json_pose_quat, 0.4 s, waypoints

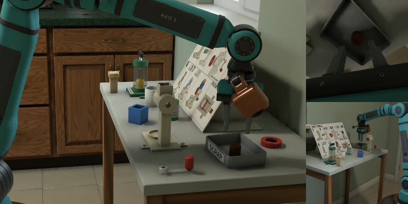R 768 -28 82, 0 0 -100, 98 -22 0, 46. Camera 624 -1289 541, -6 95 -30, 100 7 3
{"arm": {"position": [0.768, -0.028, 0.082], "rotation": [0.000, 0.780, 0.626, 0.001], "gripper": 0.046}}

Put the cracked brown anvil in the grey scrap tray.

{"arm": {"position": [0.768, -0.027, 0.154]}}
